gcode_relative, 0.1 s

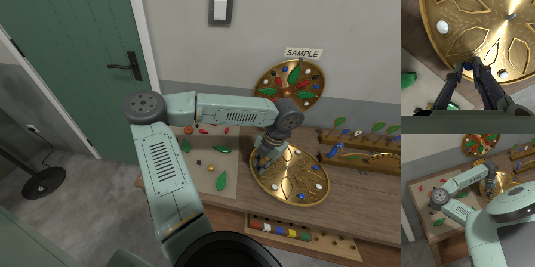R 626 -42 810, 0 0 -100, -47 -88 0, 24. Base. Camera 231 33 1305, 65 29 -70, 41 -91 0

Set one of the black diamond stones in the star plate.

G91 G1 X0.0 Y0.0 Z2.0
